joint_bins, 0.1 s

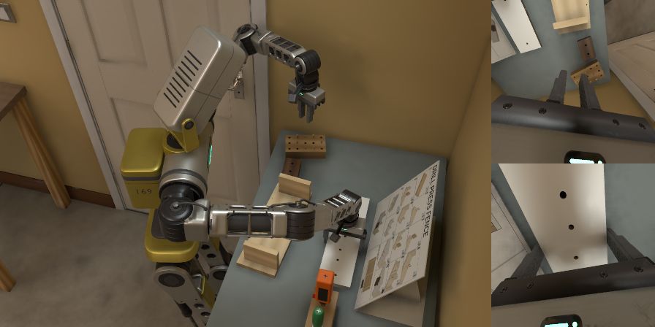R joints 87 1 -127 60 -72 57 160, 506 -26 17, 0 0 -100, -96 28 0, 102. L joints 112 59 -92 112 -74 101 -80, 389 250 319, 0 0 -100, -71 70 0, 22. Torso joints 471. Base. Camera 302 -1019 1445, -6 69 -73, 100 4 -5

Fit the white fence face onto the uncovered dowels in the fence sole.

129 129 128 130 128 129 128 212 128 126 128 127 129 127 133 52 128 128 128 128
